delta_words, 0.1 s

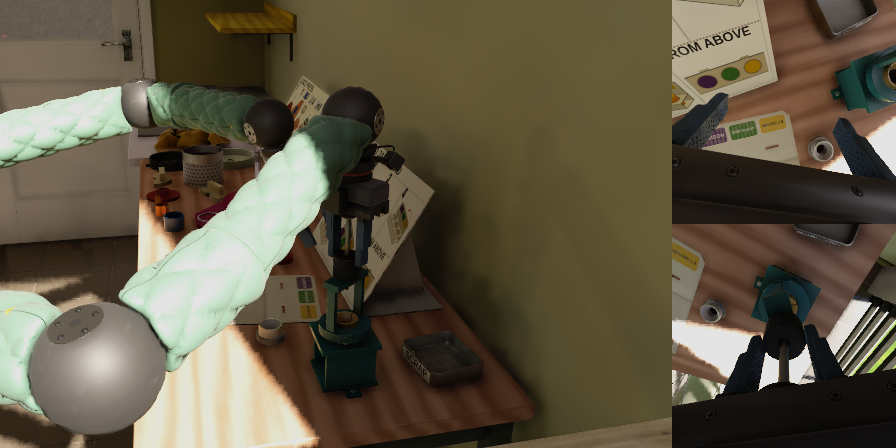R 29 420 945, 0 100 0, 77 0 -63, 42. L -17 460 1139, 45 88 -14, -30 0 -95, 110. Camera 637, 1 37 93, 100 -3 0

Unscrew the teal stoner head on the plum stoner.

R left 1 up 3 tipaway 0 close 10 L right 0
